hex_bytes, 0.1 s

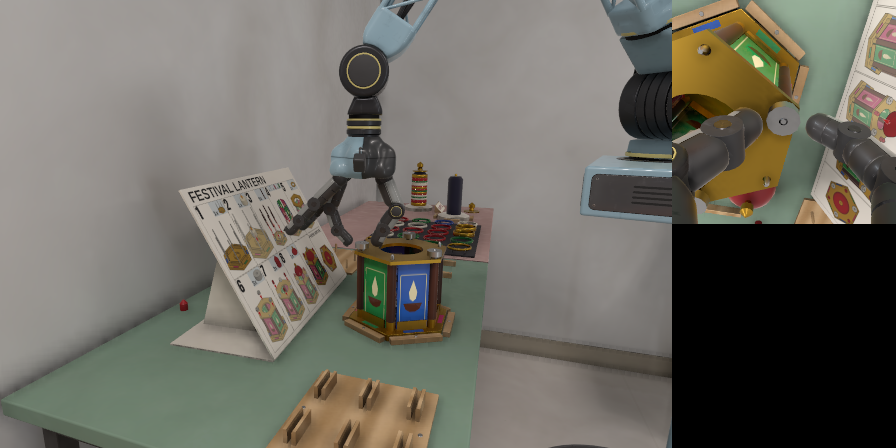R 47 187 766, 0 100 1, -98 0 18, 31, tips 0 -28 176, 30 125 157, 0 27 178, -30 119 162. Camera 357, 0 21 98, 100 0 0

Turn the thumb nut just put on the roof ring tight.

8057FC8027FE80C594CA8800800800800800800800800800800800800
